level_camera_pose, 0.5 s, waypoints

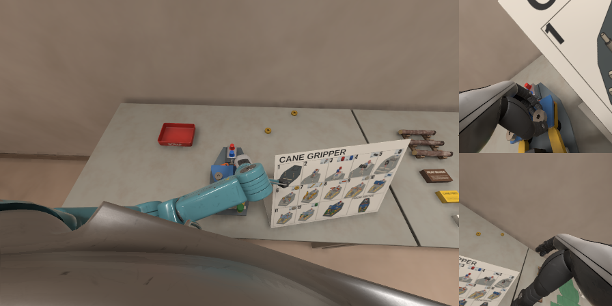R 450 129 204, 0 100 0, 26 0 97, 96, tips 15 -12 123, 21 106 124, 4 106 125. L 50 551 257, 1 100 0, 21 0 -98, 22, tips 15 -28 125, 24 -65 125, 6 -65 125. Base. Head 15 57. Camera 1426, 0 84 54, 100 0 0
R612532301500600500526500597096t500500500i500500500m500500500 L513638314501600500521500402022t500500500i500500500m500500500 B500500500 E500500

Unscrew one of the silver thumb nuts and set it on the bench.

L513637314500600500535500406007t502479494i499509497m500510496 E499500
